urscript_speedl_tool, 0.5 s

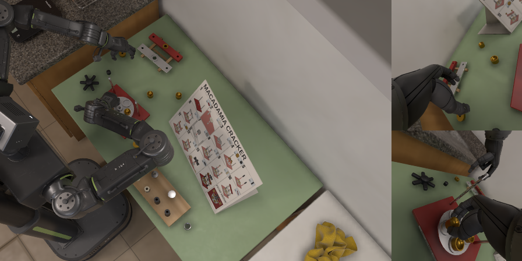R -279 1482 610, 0 100 0, 32 0 95, 19, tips 13 22 104, 20 52 106, 5 54 105, -9 36 47, -18 35 43. L -229 1431 802, 0 100 0, -98 0 -22, 54, tips 12 -6 105, 20 -72 106, 5 -72 106, -8 -34 55, -18 -33 50. Base. Camera 1550, 4 94 33, 100 -4 0

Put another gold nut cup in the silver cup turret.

speedl(in_tool([-0.001, -0.001, 0.003, 0.00, 0.00, 0.00]), a=5) # right
rq_move(242) # right
set_thumb([0.000, 0.000, 0.000]) # right
set_index([0.000, 0.000, 0.000]) # right
set_middle([0.000, 0.000, 0.000]) # right
set_ring([0.000, 0.000, 0.000]) # right
set_little([0.000, 0.000, 0.000]) # right
speedl(in_tool([0.002, -0.001, 0.000, 0.00, 0.00, 0.00]), a=5) # left
rq_move(83) # left
set_thumb([0.000, 0.000, 0.000]) # left
set_index([0.000, 0.000, 0.000]) # left
set_middle([0.000, 0.000, 0.000]) # left
set_ring([0.000, 0.000, 0.000]) # left
set_little([0.000, 0.000, 0.000]) # left
set_base([0.000, 0.000, 0.000])
